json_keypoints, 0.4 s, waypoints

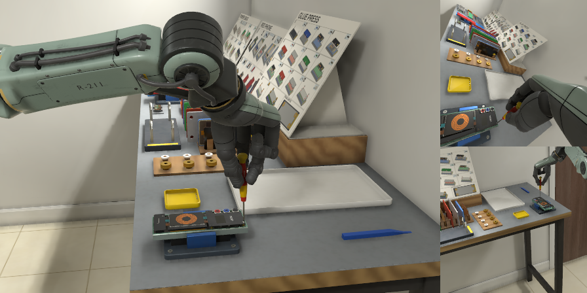R 617 -246 132, 10 5 -99, 91 40 11, 1, tips 21 45 148, 31 67 150, 8 63 149, -14 51 69. Base. Camera 245 -787 425, 49 80 -35, 85 -52 0
{"arm": {"points": [605.1, -251.9, 251.7, 607.9, -250.3, 131.3, 626.9, -241.9, 133.7], "thumb": [21.5, 44.7, 148.3], "index": [31.4, 66.6, 150.4], "middle": [8.0, 62.8, 149.0], "ring": [-13.7, 51.1, 69.4]}, "base": [0.0, 0.0, 0.000]}

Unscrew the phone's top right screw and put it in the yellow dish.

{"arm": {"points": [613.1, -260.4, 249.7, 613.8, -257.0, 129.3, 626.1, -241.4, 131.5], "thumb": [22.5, 50.5, 146.6], "index": [29.6, 59.9, 148.2], "middle": [8.1, 63.1, 149.3], "ring": [-13.6, 51.1, 69.3]}, "base": [0.0, 0.1, 0.000]}
